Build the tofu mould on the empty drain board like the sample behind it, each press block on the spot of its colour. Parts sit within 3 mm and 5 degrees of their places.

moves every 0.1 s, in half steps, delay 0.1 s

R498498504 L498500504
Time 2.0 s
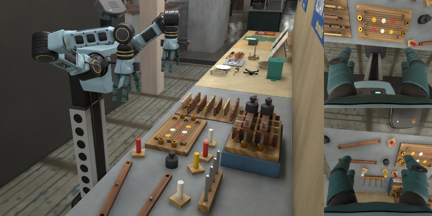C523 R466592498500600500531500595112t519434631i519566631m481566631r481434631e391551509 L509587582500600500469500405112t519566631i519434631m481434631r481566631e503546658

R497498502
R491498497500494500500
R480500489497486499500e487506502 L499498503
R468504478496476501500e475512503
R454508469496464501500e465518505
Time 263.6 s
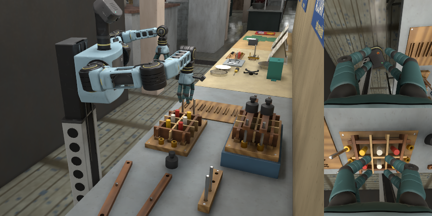C523 R528624565500600499461499408028t519478631i519522631m481521631r481478631e490576502 L499619704500600500589500454028t518522631i519478631m481478631r481521631e424579711

R509500346500500502500e440502405
R511500345
R511500345500500500500
R509500346
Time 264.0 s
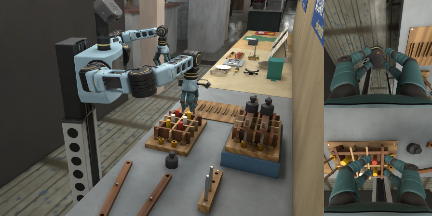C523 R530624541500600499461499408028t519478631i519522631m481521631r481478631e481577486 L499619704500600500589500454028t518522631i519478631m481478631r481521631e424579711

R510500348
R510500348
R510500348500500500500
R510500348
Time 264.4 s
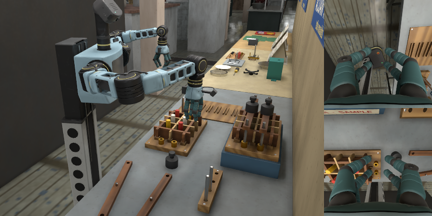C523 R532624517500600500461500408028t519478631i519522631m481521631r481478631e470579475 L499619704500600500589500454028t518522631i519478631m481478631r481521631e424579711

R510500348
R512500347
R510500348
R510500348
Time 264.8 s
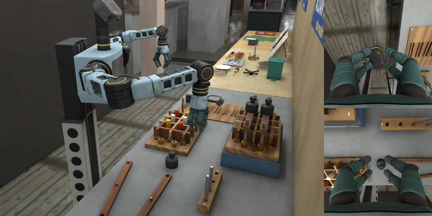C523 R534624493500600500461500408028t519478631i519522631m481521631r481478631e463581469 L499619703500600500589500454028t518522631i519478631m481478631r481521631e424579711

R510502348
R510506352e500494500
R509516362
R508526380500500498500
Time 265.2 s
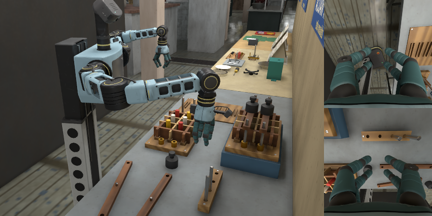C523 R536625469499600501461500408028t519478631i519522631m481521631r481478631e460581468 L499619703500600500589500454028t518522631i519478631m481478631r481521631e424579711

R505542411
R503552443
R502550469
R501540488
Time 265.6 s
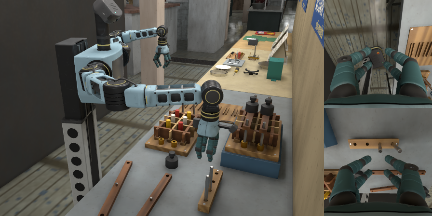C523 R537631456500600501461501408028t519478631i519522631m481521631r481478631e462582468 L499619703500600500589500454028t518522631i519478631m481478631r481521631e424579711

R500524496
hold
hold
hold
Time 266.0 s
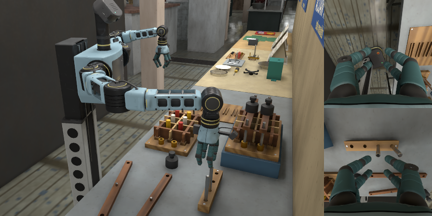C523 R537636454500600501461501408028t519478631i519522631m481521631r481478631e462584468 L499619703500600500589500454028t518522631i519478631m481478631r481521631e424579711

hold
R498508500498500500500
R500518500
R500532500
R498540500
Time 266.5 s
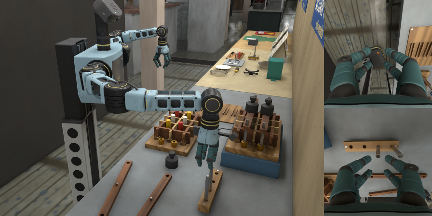C523 R537637454500600500461500408028t519478631i519522631m481521631r481478631e462584468 L499619703500600500589500454028t518522631i519478631m481478631r481521631e424579711

R498538500
R498530500
hold
hold
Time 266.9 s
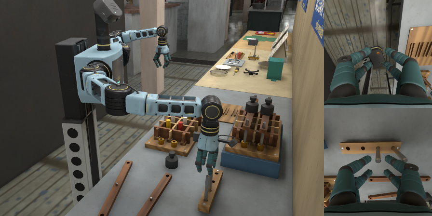C523 R537643454500600500461500408028t519478631i519522631m481521631r481478631e462586468 L499619703500600500589500454028t518522631i519478631m481478631r481521631e424579711

hold
hold
Rt500505500i500494500m500496501r500505500
hold
Rt500505500i500494500m500496500
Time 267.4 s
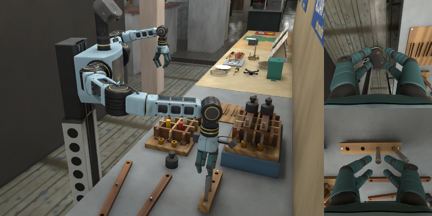C523 R537644454500600500461500408023t519481631i519520631m481520631r481480631e462587468 L499619703500600500589500454028t518522631i519478631m481478631r481521631e424579711

Rt500505500i500494500m500494500r500505500
Rt500505500i500494500m500494500r500505500
Rt500505500i500494500m500495500r500505500
Rt500505500i500494500m500494500r500505500
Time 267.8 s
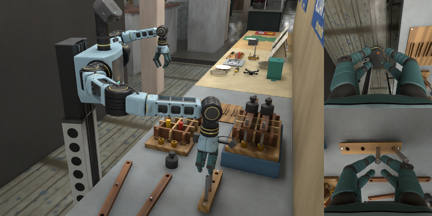C523 R537644454500600500461500408010t519487631i519513632m481514631r481486631e462587468 L499619703500600500589500454028t518522631i519478631m481478631r481521631e424579711

Rt500500499i500499499m500494500r500505500
Rt500500499m500494500r500505500
Rm500494500r500505500
Rr500505500
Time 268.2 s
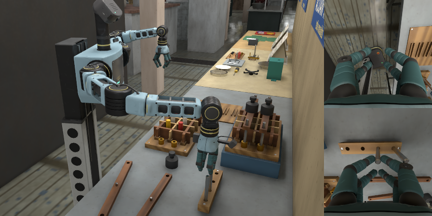C523 R537644454500600500461500408010t519487631i519513632m481507631r481491631e462587468 L499619703500600500589500454028t518522631i519478631m481478631r481521631e424579711

Rt500505498i500491497m500493496r500506497
Rt500513494i500478490m500481488r500519489
Rt500518491i500472485m500474483r500525484
R498496500
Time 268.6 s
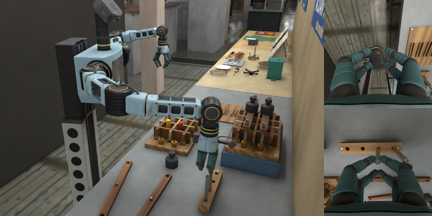C523 R537644454500600500461500408006t519488630i519510631m481505630r481494630e462587468 L499619703500600500589500454028t518522631i519478631m481478631r481521631e424579711

R498484500i500474485m500475484
R498468502t500517492r500524485
R497442506
R492418515
R483408540t500518491i500472483m500474482r500526483
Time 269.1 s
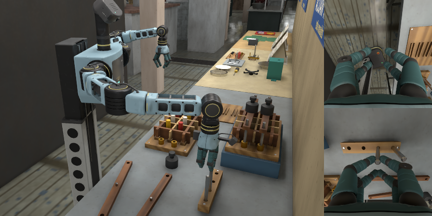C523 R537640455500600500461500408005t519489630i519510631m481504630r481494630e462585468 L499619703500600501589500454028t518522631i519478631m481478631r481521631e424579711

R472410570t500520489i500469480m500471479r500529480
R462426601t500522488i500466477m500468476r500531477
R453442623
R446462636498500502500
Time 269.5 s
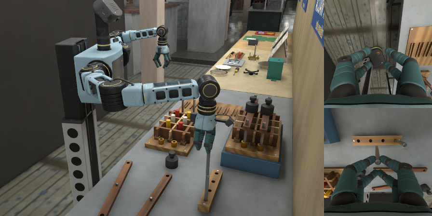C523 R534626464501600499461500408005t519489630i519510631m481504630r481494630e458582466 L499619703500600501589500454028t518522631i519478631m481478631r481521631e424579711

R445474642r500531477
R443486646e492492497
R443492646e502492502
R442496648e509490505
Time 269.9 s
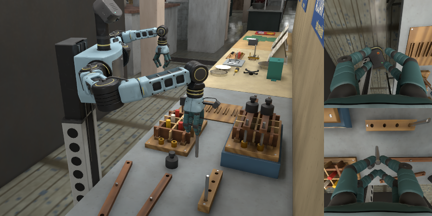C523 R527621485501600498461498408005t519489630i519510631m481504630r481495630e454581465 L499619703500600500589500454028t518522631i519478631m481478631r481521631e425579711

R442498648
R442502648500500504500
R443506646
R446514638
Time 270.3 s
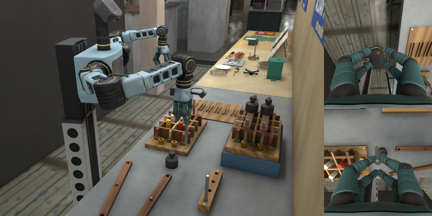C523 R518621508500600497461498408005t519489630i519510631m481504630r481495630e456579466 L499619703500600501589500454028t518522631i519478631m481478631r481521631e425579711

R451524625
R460538600
R470548570
R481546541
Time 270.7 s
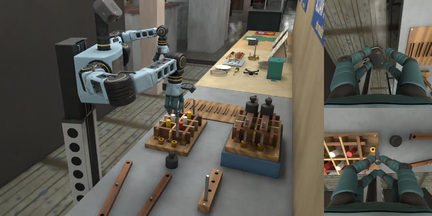C523 R511624528499600497461497408005t519489630i519510631m481504630r481495630e464579470 L499619704500600500589500454028t518522631i519478631m481478631r481521631e425579711

R488538518
R493524507
R496512500
hold
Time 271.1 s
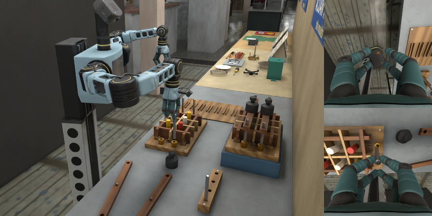C523 R509630533499600497461497408005t519489630i519510631m481504630r481495630e466581472 L499619703500600500589500454028t518522631i519478631m481478631r481521631e425579711

hold
hold
hold
R500500496498500500500
R501502494496500500500e502492502
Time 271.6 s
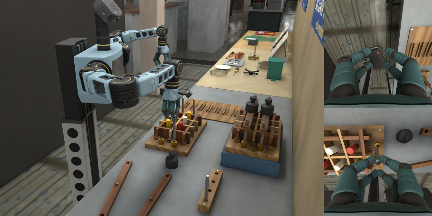C523 R509631533499600498461497408005t519489630i519510631m481504630r481495630e466581472 L499619704500600500589500454028t518522631i519478631m481478631r481521631e425579711

R501506496
R500510496
R498512498
R498514498
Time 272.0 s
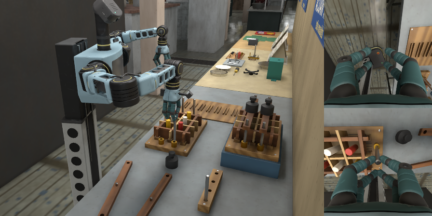C523 R509632533498600496461496408005t519489630i519510631m481504630r481495630e467581472 L499619704500600500589500454028t518522631i519478631m481478631r481521631e425579711

R498514498
R498514498
R498514498
R496514499i500465476
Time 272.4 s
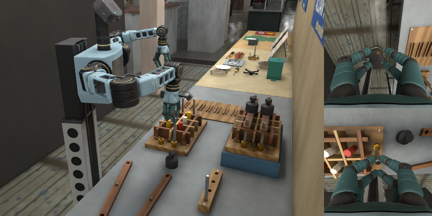C523 R509634533498600496461496408005t519489630i519510631m481504630r481495630e467581472 L499619704500600500589500454028t518522631i519478631m481478631r481521631e425579711

R498514498
R498514498
R498514498
R498514500
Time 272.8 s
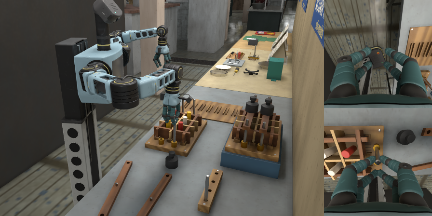C523 R509637533498600496461496408005t519489630i519510631m481504630r481495630e467582472 L499619704500600500589500454028t518522631i519478631m481478631r481521631e425579711

R498514500
R498512498
R498508498
hold
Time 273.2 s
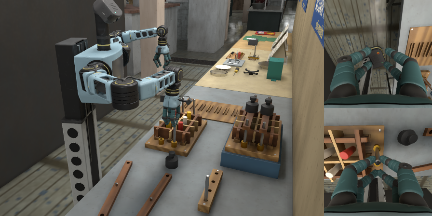C523 R509639533498600496461496408005t519489630i519510631m481504630r481495630e467583472 L499619704500600500589500454028t518522631i519478631m481478631r481521631e425579711

hold
R498502498t500516492i500473483m500475483r500525484
Rt500506498i500490496m500491496r500509496
Rt500499500i500501500m500501500r500499500
Rt500497500i500503500m500503500r500497500
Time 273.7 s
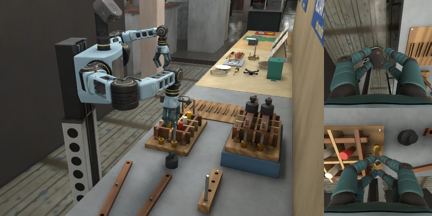C523 R509640533499600496461496408006t519489630i519511631m481505630r481494630e467583472 L499619704500600500589500454028t518522631i519478631m481478631r481521631e425579711

Rt500495500i500504500m500505500r500495500
Rt500488501i500510500m500514500r500487500
Rt500490501m500514500
Rt500496501i500506500r500490500
